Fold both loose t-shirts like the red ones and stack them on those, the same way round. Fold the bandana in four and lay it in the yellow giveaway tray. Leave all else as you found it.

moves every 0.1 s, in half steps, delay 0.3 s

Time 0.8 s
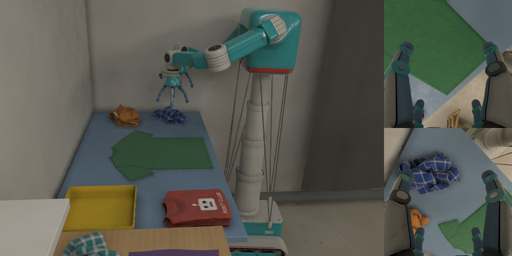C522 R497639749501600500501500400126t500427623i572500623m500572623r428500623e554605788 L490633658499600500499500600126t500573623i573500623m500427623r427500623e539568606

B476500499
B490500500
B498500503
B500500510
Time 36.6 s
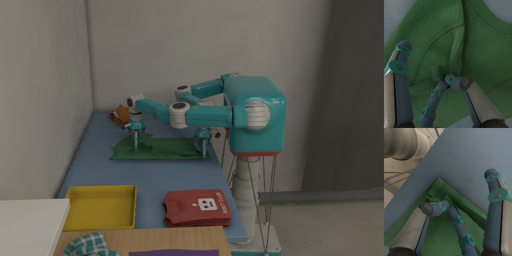C522 R523687630500600501400500491000t500493623i575500622m500507624r425500622e498638697 L440684643500600500400500491000t500503623i575500622m500490624r424500622e496629597

R504496488 L504482477501500497500
R504496488 L504484477
R502498489 L504488477500500500500
R503498490 L504490477
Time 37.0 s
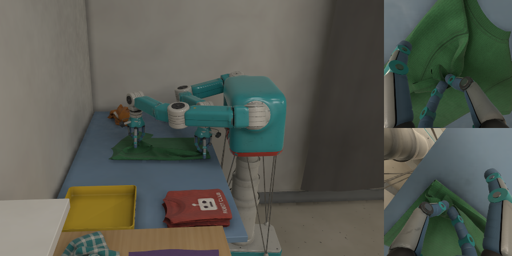C522 R523686628500600501400500491000t500493623i575500622m500506624r425500622e498637695 L441680639500600500400500491000t500503623i575500622m500490624r424500622e495628591

R503498492 L505492479
R503498492 L504494483
hold
hold
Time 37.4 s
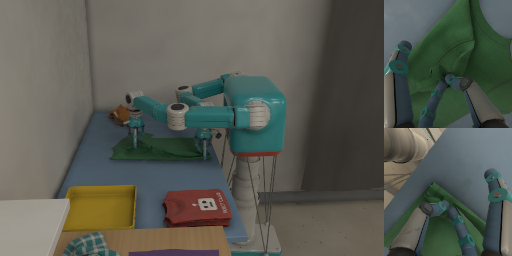C522 R524686626500600501400500491000t500493623i575500622m500506624r425500622e499637693 L441677634500600500400500491000t500503623i575500622m500490624r424500622e494627585

hold
hold
hold
hold
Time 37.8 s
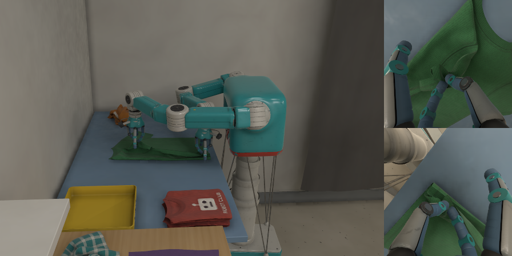C522 R524686625500600501400500491000t500493623i575500622m500506624r425500622e499637692 L441677632500600500400500491000t500503623i575500622m500490624r424500622e494627582

R500496500 L502490493
R501494497 L503482486
L503476480
R503494497 L504474477
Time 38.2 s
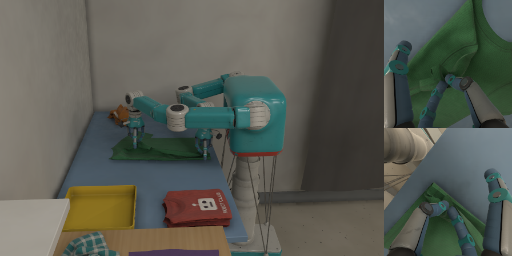C522 R524686625500600501400500491000t500493623i575500622m500506624r425500622e499637692 L441677632500600500400500491000t500503623i575500622m500490624r424500622e494627582

R501494497 L504474473
R500494496 L505474468
R502494495 L505478464
R502494495 L507482463
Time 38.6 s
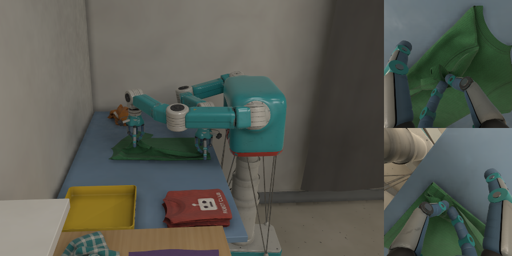C522 R524685624500600501400500491000t500493623i575500622m500506624r425500622e499637691 L442673628500600500400500491000t500503623i575500622m500490624r424500622e494625578

R502494495 L506486461
R502494495 L506490459
R502494495 L506494459e508510465
R502494495 L506496461
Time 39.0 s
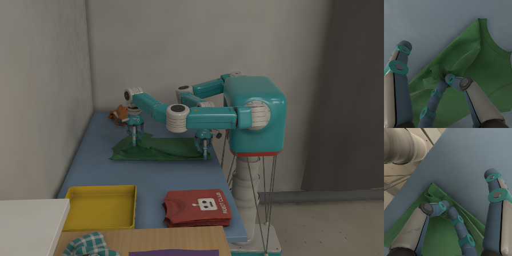C522 R524685623500600501400500491000t500493623i575500622m500506624r425500622e500636690 L443669619500600500400500491000t500503623i575500622m500490624r424500622e495623569

L508496465
R503496497 L507496469
L506496472
R501496497 L505496479
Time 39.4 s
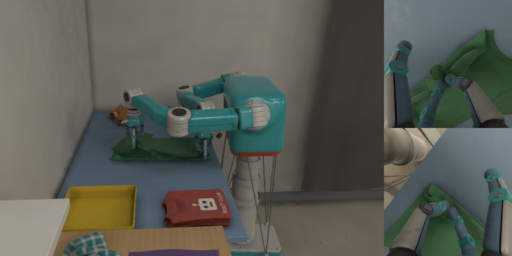C522 R524684622500600501400500491000t500493623i575500622m500506624r425500622e500636689 L443668610500600500400500491000t500503623i575500622m500490624r424500622e496625561

R501498497 L504496488
hold
L502498499
hold
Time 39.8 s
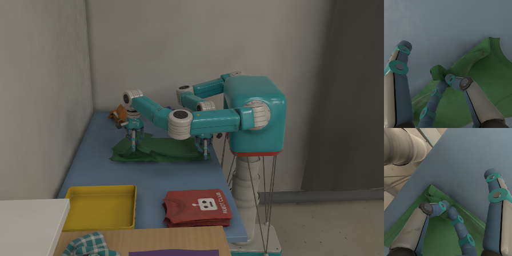C522 R524684621500600501400500491000t500493623i575500622m500506624r425500622e500636689 L444668605500600500400500491000t500503623i575500622m500490624r424500622e498625558

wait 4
Rt500509494m500493495r505500501
Rm500495496r517500505
Rr517500505
Rm500492495r517500504
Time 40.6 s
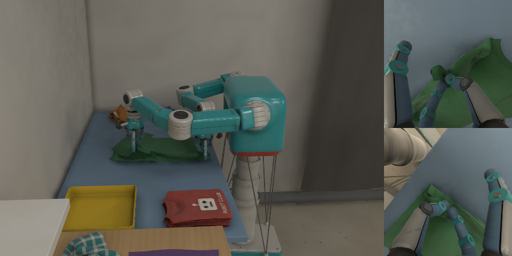C522 R524684621500600501400500491000t500493623i575500622m500507624r425500622e500636689 L444668605500600500400500491000t500503623i575500622m500490624r424500622e498625557

Rm500491494r517500502
Rr517500501
Rm500490494r517500500
Rm500489493r514500499
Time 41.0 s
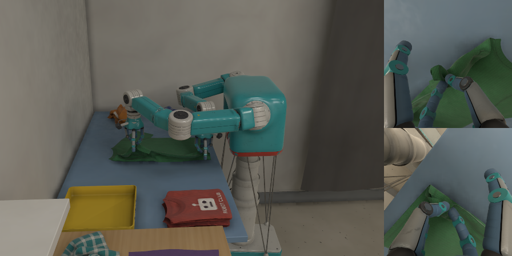C522 R524684621500600501400500491001t500494622i575500622m500508623r444500627e500636689 L444668605500600500400500491000t500503623i575500622m500490624r424500622e498625557

Rr510500498
Rr507500498
Rr506500498
Rr506500497
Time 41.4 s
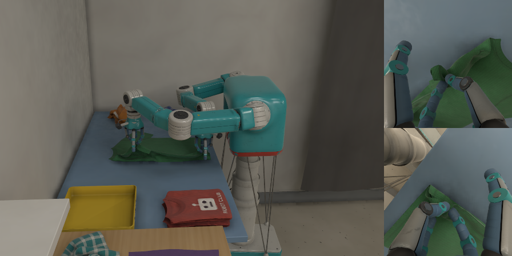C522 R524684621500600501400500491001t500495622i575500622m500509623r463500627e500636689 L444668605500600500400500491000t500503623i575500622m500490624r424500622e498625557

hold
R501496502497500499500 L503498492
R501496502494500500500 L505500485
R502496499491500499500 L505502481
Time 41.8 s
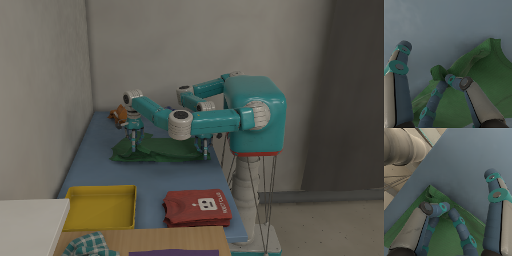C522 R524684621500600501400500491001t500495621i575500622m500509623r470500624e500636689 L444668605500600500400500491000t500503623i575500622m500490624r424500622e498625557

R502496499489500500500 L505502481
R503496501489500500500 L506502483
R503496501489500498500 L504502483
R503496501487500499500 L503502486
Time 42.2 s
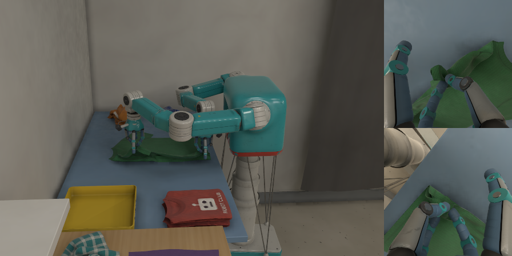C522 R524683621500600496400500491001t500495621i575500622m500509623r472500623e499636691 L445669602500600500400500491000t500503623i575500622m500490624r424500622e498625555

R503496501485500499500 L503502492
R501496502484500498500 L504502500
R501496502484500498500 L501502508
R501498502482500498500 L498502518
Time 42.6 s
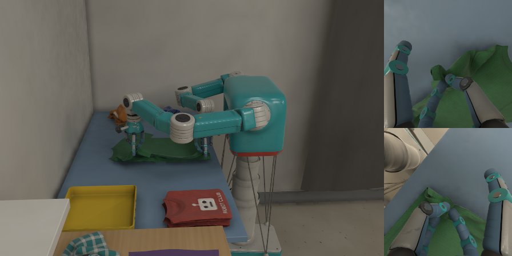C522 R524683621501599486400500491001t500495621i575500622m500509623r472500623e498638695 L446670598500600500400500491000t500503623i575500622m500490624r424500622e500626552

R501498502482500498500 L496500527
R502498506482500498500 L497500536
R500498506480500497500 L495500543
R501500508478500498500 L495500547
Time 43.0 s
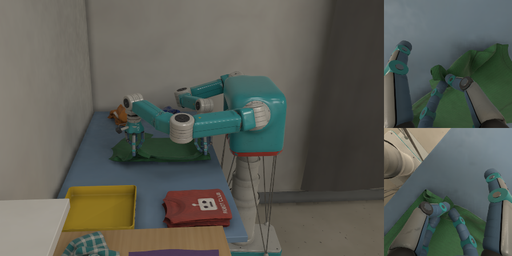C522 R524683621502596474400500491001t500495621i575500622m500509623r472500623e498642701 L445671601500600500400500491000t500503623i575500622m500490624r424500622e499626553

R500500511478500498500 L494500550
R501500513480500499500 L497504546
R501500513480500499500 L498506544
R500500511480500497500 L497510542
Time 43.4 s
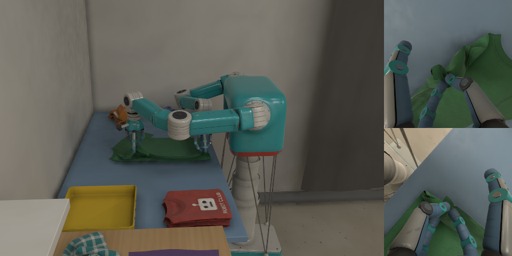C522 R524683623504590457400500491001t500495621i575500622m500509623r472500623e498649712 L444672612500600500400500491000t500503623i575500622m500490624r424500622e496626563

R500500511482500498500 L496514540
R502502510484500498500 L496518540
R502502510484500498500 L496520540
R500500511485500499500 L497522537
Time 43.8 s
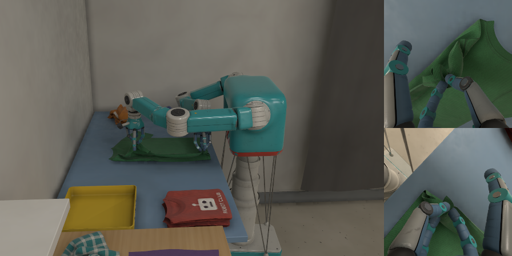C522 R524684624505584446400500491001t500495621i575500622m500509623r472500623e499653719 L443674620500600500400500491000t500503623i575500622m500490624r424500622e495627569

R499500509487500501500 L499522535
R501502508487500499500e510514531 L499520530
R501502508487500499500 L499518526
R501502508489500500500 L501518523
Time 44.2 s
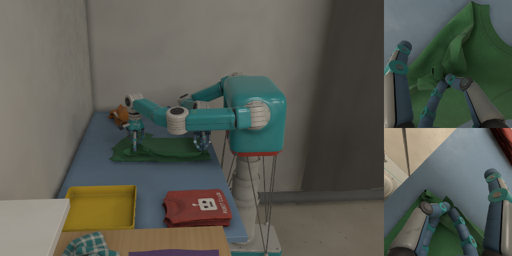C522 R524684627506577437400500491001t500495621i575500622m500509623r472500623e502659727 L442679628501600500400501491000t500503623i575500622m500490624r424500622e494629578

R501502508491500499500 L500516522
R501502508493500498500 L500516517
R500500506493500498500 L499514515
R500500504494500500500 L501512513
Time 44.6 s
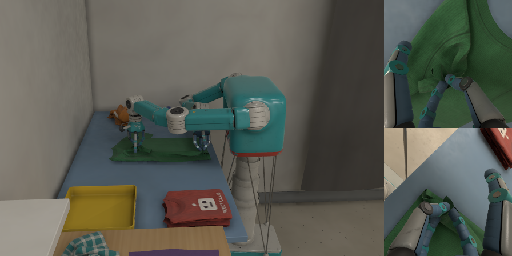C522 R523685628506571430400500491001t500495621i575500622m500509623r472500623e504662733 L441684634500600500400500491000t500503623i575500622m500490624r424500622e495631584

R501500504494500500500 L502510510
R503500503 L503506507
hold
hold
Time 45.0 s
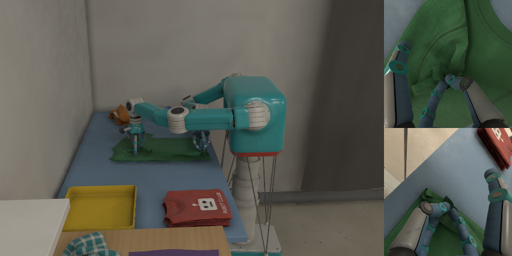C522 R523686629507567426400500491001t500495621i575500622m500509623r472500623e507665738 L441688637500600500400501491000t500503623i575500622m500490624r424500622e495633589

hold
Rt500490499m500507500
hold
Rt500488501m500507500
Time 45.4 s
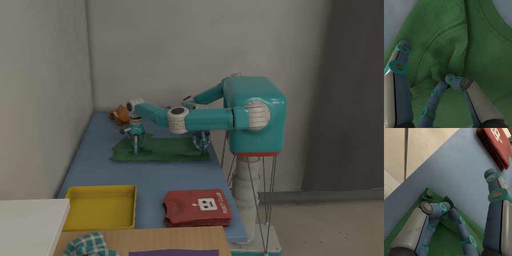C522 R523686629507567426400500491001t500495621i575500622m500509623r472500623e507665739 L441688638500600500400500491000t500503623i575500622m500490624r424500622e495633590

Rt500484503m500507500
Rt500482502m500508500
Rt500486501m500509500
Rm500510501
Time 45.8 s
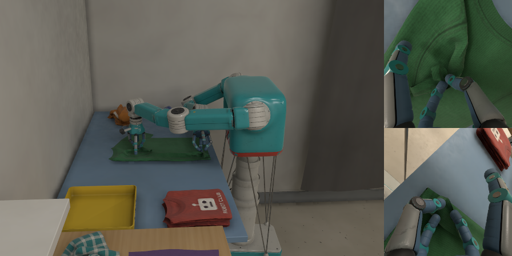C522 R523686629507567426400500491018t500484621i575500622m500515622r472500623e507665739 L441688638500600500400500491000t500503623i575500622m500490624r424500622e495633590

Rm500511501
Rm500510501
hold
hold
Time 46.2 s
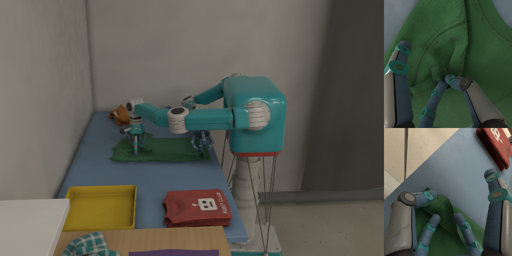C522 R523686629507567426400500491044t500468623i575500622m500525622r472500623e507665739 L441688638500600500400500491000t500503623i575500622m500490624r424500622e495633590

hold
R501492508504500500500 Lt500473478m500538467
R500488517507500502500 Lt500483486i506500497m500528478r495500497
R500486522509500501500 Lt500503496i512500494m500506493r486500492
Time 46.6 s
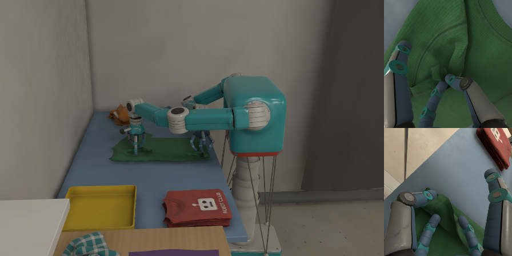C522 R523686629507567426400500491052t500467623i575500622m500533623r472500623e507665739 L441688638500600500400500491000t500503623i575500622m500490624r424500622e495633590

R499484524511500500500 Lt500515499i516500491m500488499r485500491
R499482526513500501500 Lt500520500m500484500r489500492
R498482529514500503500 L502494499t500519502i509500493m500482503r494500495
R497482531516500502500 L503486503t500509501m500491502
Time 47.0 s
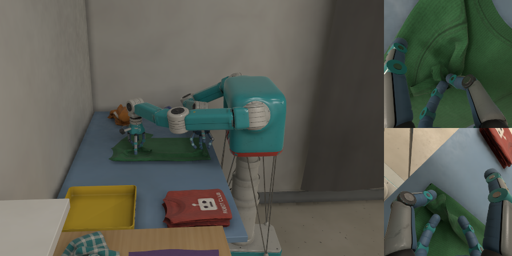C522 R523683634507572430400500491052t500467623i575500622m500533623r472500623e505660740 L441688638500600500400500491004t500508621i586500617m500491620r413500616e495633590

R497482531515500501500 L505478507t500502501m500497501
R496482534518500502500 L505472509t500499500i503500497
R495482536518500502500 L508470505m500501500
R492480535518500502500 L512470504t500499500
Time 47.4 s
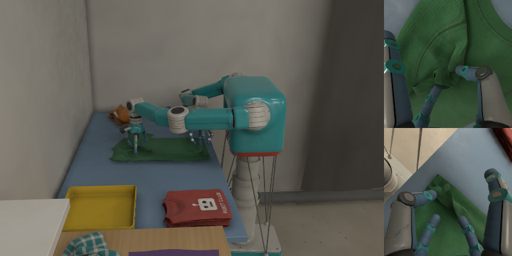C522 R522680641506579439400500491052t500467623i575500622m500533623r472500623e502653742 L441686638500600500400500491037t500525623i593500612m500475623r410500614e495632590

R492480535520500501500 L515472501i502500498
R490480536520500503500 L518470497i502500498
R488482535520500503500 L521470494i502500498
R486482536520500503500 L527470492i502500498
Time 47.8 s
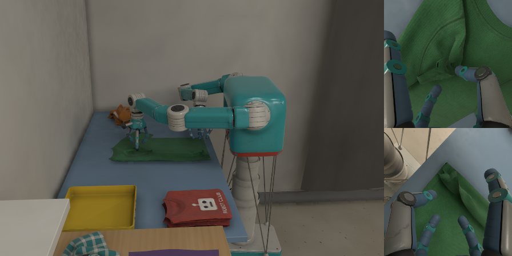C522 R520677648505586449400500491052t500467623i575500622m500533623r472500623e501647743 L443681639500600500400500491035t500524623i592500612m500476623r410500614e495630589

R486484536520500501500 L529472487
R486486531520500501500 L533474481
R484486530520500503500 L536474477
R486486529518500502500 L539478474
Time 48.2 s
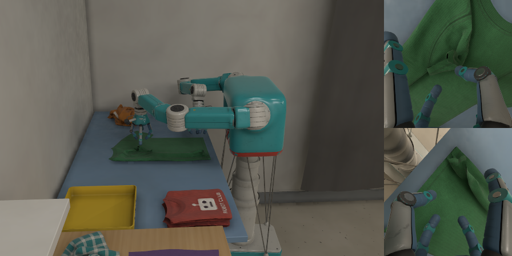C522 R517674656503593462400500491052t500467623i575500622m500533623r472500623e499638745 L448675638500600500400500491034t500524623i590500613m500476623r410500614e494628583

R485488527518500502500 L540482471
R484490525516500502500 L540484470
R485490523514500503500 L539486468
R488492520513500501500 L537490468
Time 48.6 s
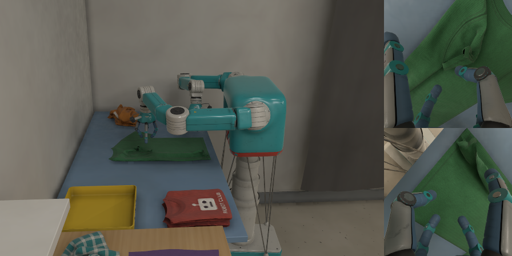C522 R513671664502597477400500491052t500467623i575500622m500533623r472500623e498630746 L457670632500600500400500491034t500524623i590500614m500476623r410500614e495627571

R489492517513500501500 L536492471
R491494514511500502500 L532494472e510484460
R492496512509500501500 L527496476
L516496487
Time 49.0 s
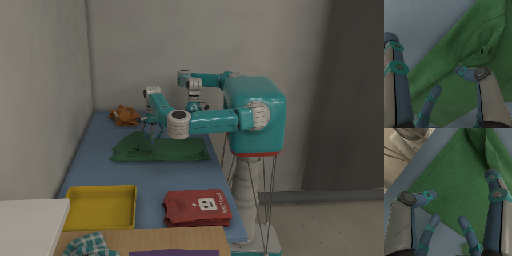C522 R511670668501599486400500491052t500467623i575500622m500533623r472500623e497627746 L464668625500600500400500491034t500524623i590500614m500476623r410500614e496627563

R499496503
hold
hold
Lt500510500i506500495m500508500r495500495
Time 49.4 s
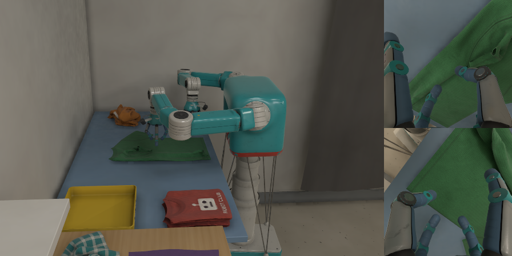C522 R509669670501600492400500491052t500467623i575500622m500533623r472500623e497625746 L468668621500600500400500491034t500524623i590500614m500476623r410500614e498625557

Lt500517500m500507501
Lm500507501
Li505500495m500507500r495500495
Lt500503500i505500495m500508500
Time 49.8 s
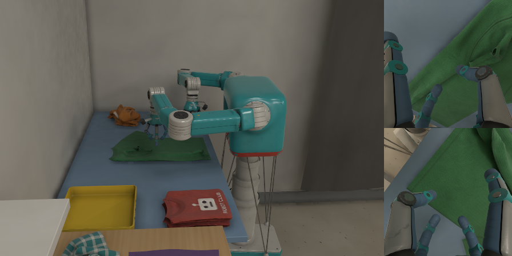C522 R509669670501600491400500491052t500467623i575500622m500533623r472500623e497625746 L468668622500600500400500491039t500532624i593500612m500481624r409500613e498625557

Li505500495m500508499r495500495
R502498499 Lt500501500i505500495r495500495
Lr495500495
Lr495500495
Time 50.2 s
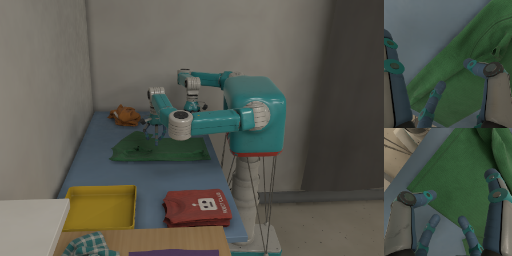C522 R509669670501600491400500491052t500467623i575500622m500533623r472500623e497625746 L468668622500600500400500491040t500541623i596500609m500487624r408500612e498625557

Lr495500495
Lr495500495
Lr495500495
Rt500491500i507500497m500491500r490500500 Lr495500495
Ri515500491m500493502r484500502 Lr495500495
Ri515500491m500493502r484500502 Lr495500495
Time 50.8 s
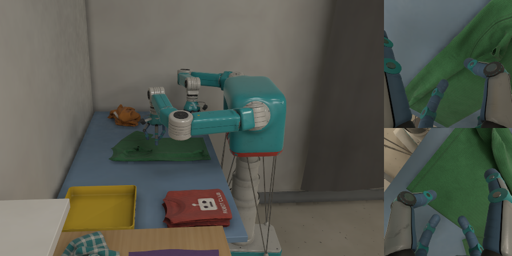C522 R509669670501600491400500491052t500467623i575500622m500533623r472500623e497625746 L468668622500600500400500491036t500541623i599500606m500492623r406500610e498625557

Rt500498500i514500490m500493501r484500501 Lr495500495
Ri511500491m500493501r484500499 Lr495500495
Rm500493501r484500498 Lr495500495
Rm500492500r484500497
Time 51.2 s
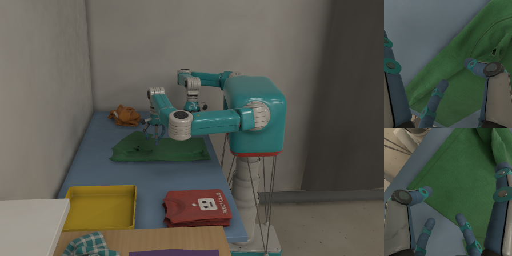C522 R509669670501600491400500491053t500459623i591500613m500525625r455500625e497625746 L468668622500600500400500491036t500541623i599500606m500492623r404500608e498625557

Ri502500498m500490498r484500496 Lr498500498
Rm500489497r484500495
Rm500492498r484500494
Rr485500494 Lr501500500
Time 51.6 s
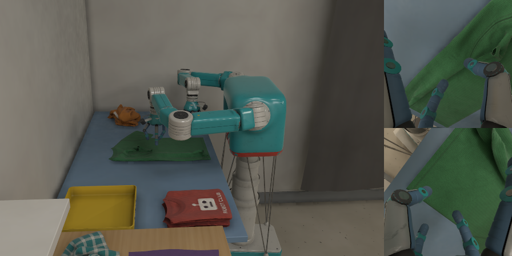C522 R509669670501600491400500491046t500459623i597500607m500518626r439500623e497625746 L468668622500600500400500491036t500541623i599500606m500492623r400500605e498625557

Rr488500495
Rr491500496 Lr502500501
R504498499r493500496
R505498492r494500497 L498496494500506500500
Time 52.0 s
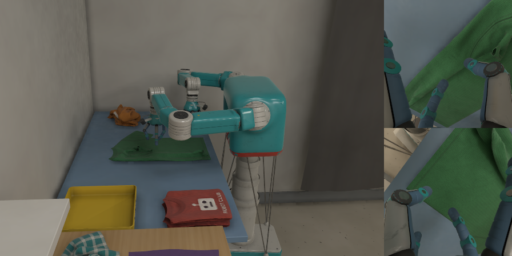C522 R509669670501600491400500491037t500459623i597500607m500509623r418500616e497625746 L468668622500600500400500491036t500541623i599500606m500492623r402500607e498625557

R506498483503500501500r495500497 L494498490500512500500r497500498
R508498476r495500498 L493498488500516500500
R509498473503500501500r495500497 L493498488500518500500
R509498473503500501500r495500497 L490498487500520500500
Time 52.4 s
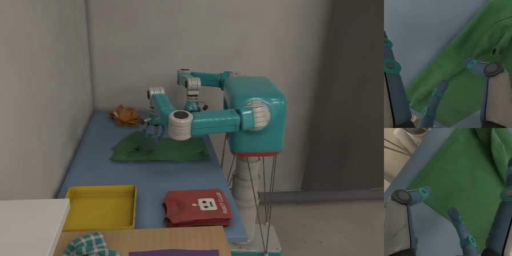C522 R509669669501600492400500491036t500459623i597500607m500508623r411500612e496625743 L467668620500600500400500495036t500541623i599500606m500492623r404500608e498625556

R510500470503500501500r495500496 L488500485500522500500
R510500466503500501500r496500497 L488502485500522500500
R510500464504500500500 L489502487500524500500
R511502461 L487502488501528502500
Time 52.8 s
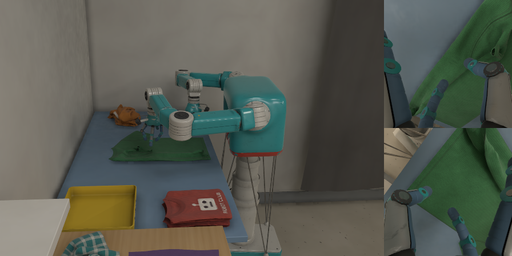C522 R511670662500600494400500491036t500459623i597500607m500508623r404500608e494624735 L465669618500600500401500510036t500541623i599500606m500492623r401500606e498625555

R513502461502500499500 L486504486501530502500
R512502459503500501500 L486506486500530500500
R512504459503500501500 L485506489500530500500
R511506457503500501500 L486506491500532500500
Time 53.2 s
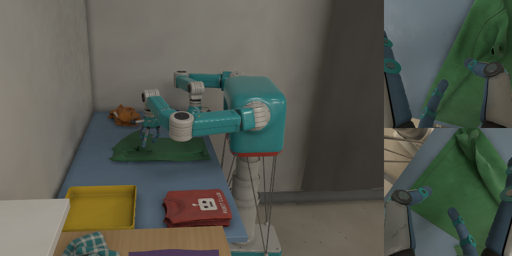C522 R513671654500600497400500491036t500459623i597500607m500508623r402500606e493624725 L461670615500600500405500530036t500541623i599500606m500492623r402500606e499625554

R511506457 L486508492500532500500
R511506457502500499500 L485510495500532500500
R509508458 L485510495500534500500
R509508458 L485510495501534502500
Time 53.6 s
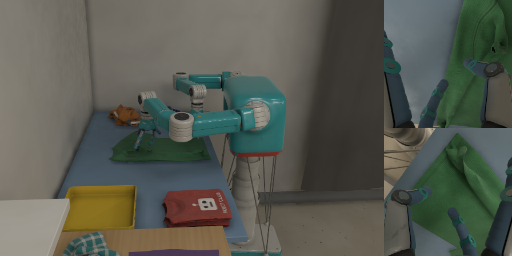C522 R515672645500600499400500491036t500459623i597500607m500508623r402500606e493624714 L458672612500600500414500552036t500541623i599500606m500492623r402500606e499626554

R510508460501500502500 L488512496501534502500
R510508460 L488512496500534500500
R508510460 L487512499500532500500
R507514458500500500500 L487512499500532500500
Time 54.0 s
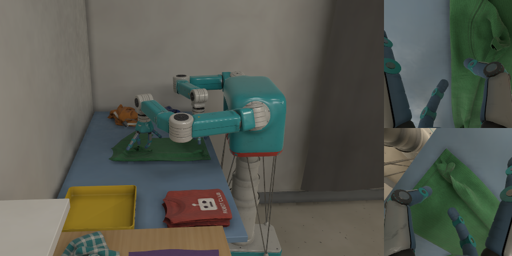C522 R516674637500600500400500491036t500459623i597500607m500508623r402500606e494625707 L455675612500600500428500569036t500541623i599500606m500492623r402500606e499626554

R507516458 L489514500500532500500
R507518458 L489516500500530500500
R509520462 L491516504500528500500
R507524469 L492518507500528500500
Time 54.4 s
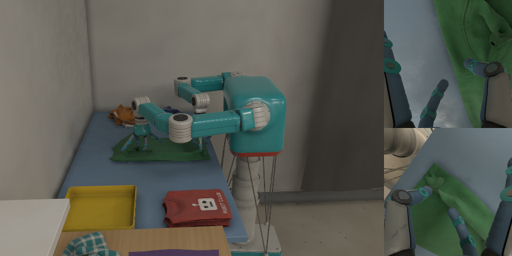C522 R518677628500600500400500491036t500459623i597500607m500508623r402500606e496626698 L452678611500600500447500585036t500541623i599500606m500492623r402500606e498628556

R505524479 L493522509501526502500
R502522489 L493522509501524502500
R500522496 L494520511500522500500
R501524502 L494520511500520500500
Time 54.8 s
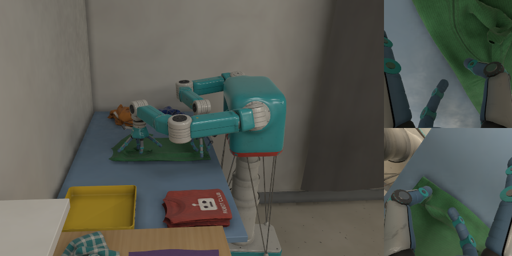C522 R519683620500600500400500491036t500459623i597500607m500508623r402500606e498628690 L449682612500600500467500594036t500541623i599500606m500492623r402500606e497629558

R501522504 L495518510500520500500
R502520506e500506504 L497516508500518500500
R502518506 L497512508500514500500
R501508504 L500506504
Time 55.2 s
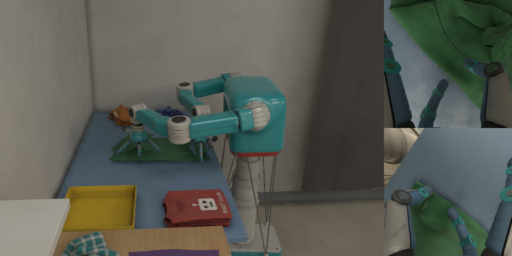C522 R519689620500600500400500491036t500459623i597500607m500508623r402500606e499632689 L447688615500600500485500599036t500541623i599500606m500492623r402500606e497632562

R501502502
hold
hold
R502498506 L500496506
